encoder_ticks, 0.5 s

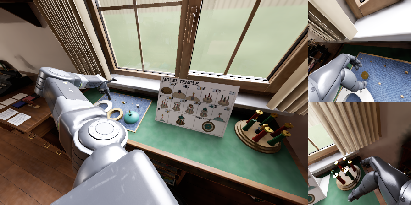R joints 70 50 -62 78 -78 41 -146, 627 -196 199, 1 80 -60, 100 -4 -4, 96, tips 15 -12 123, 21 106 124, 4 106 125, -13 107 122, -28 104 102. L joints 65 105 -103 64 79 -33 64, 140 863 49, 0 0 -100, -7 -100 0, 46, tips 15 -16 125, 24 -77 125, 6 -77 125, -10 -40 66, -21 -39 60. Torso joints 268. Base. Head 54 41. Camera 71 70 583, 41 61 -68, 80 -59 -5
2841,2616,1341,2937,1164,2519,386,96,15,-12,123,21,106,124,4,106,125,-13,107,122,-28,104,102,2783,3248,879,2772,2946,1670,2774,46,15,-16,125,24,-77,125,6,-77,125,-10,-40,66,-21,-39,60,268,0,0,2048,2659,2513

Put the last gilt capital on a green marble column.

2841,2616,1341,2937,1164,2519,386,96,15,-12,123,21,106,124,4,106,125,-13,107,122,-28,104,102,2774,3212,823,2738,2970,1720,2793,26,15,-28,125,24,-67,125,6,-67,125,-10,-40,66,-21,-39,60,268,0,0,2048,2659,2513
